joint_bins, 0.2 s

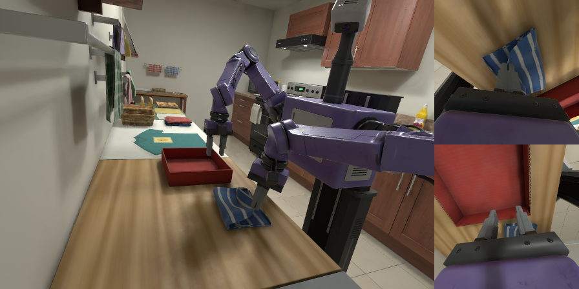R joints 148 28 39 120 -29 -70 -15, 414 -132 113, 0 -1 -100, -100 -1 0, 40. L joints 111 58 69 137 -65 -85 -30, 371 140 56, 12 -12 -99, 73 -66 17, 2. Torso joints 647. Base. Camera 690 623 393, -33 -90 -30, -94 31 11

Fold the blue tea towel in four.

128 128 128 128 128 128 128 108 123 135 124 133 116 133 122 7 128 128 128 128
